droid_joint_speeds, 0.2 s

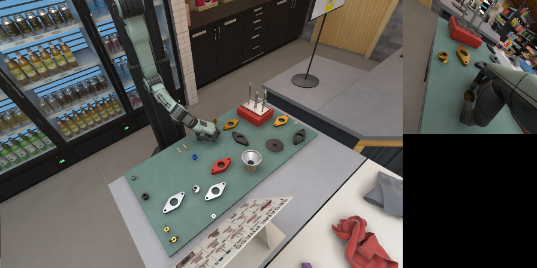R joints -15 -5 103 33 -79 -63, 421 216 851, 1 1 -100, 23 97 1, 22, tips 22 28 128, 22 85 131, 8 53 89, -14 49 80. Torso joints 769. Base. Camera 1157 55 1685, -68 12 -72, 27 96 -10

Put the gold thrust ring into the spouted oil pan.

[0.00, 0.00, 0.00, 0.00, 0.00, 0.00, 0.87, 0.000, 0.026, 0.000, 0.007, -0.026, 0.000, 0.000, 0.000, 0.000, 0.000, 0.000, 0.000, 0.000, 0.000, 0.000, 0.00]
